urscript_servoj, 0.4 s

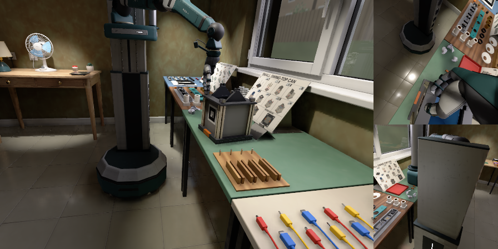R joints -45 84 35 61 -129, 561 451 931, 59 -7 -80, -80 8 -60, 30, tips 15 23 124, 24 69 125, 6 67 125. Torso joints 829. Base. Camera 1463 242 1095, -92 12 -36, 11 99 5
servoj([-0.7858, 1.4726, 0.6186, 1.0626, -2.2463])
rq_move(176)
set_thumb([0.015, 0.023, 0.124])
set_index([0.024, 0.069, 0.125])
set_middle([0.006, 0.067, 0.125])
set_torso([0.829])
set_base([0.000, 0.000, 0.0000])

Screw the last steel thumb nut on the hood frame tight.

servoj([-0.7770, 1.6799, 0.2147, 1.2486, -1.5109])
rq_move(164)
set_index([0.023, 0.073, 0.125])
set_middle([0.007, 0.073, 0.126])
set_base([0.000, 0.000, 0.0001])
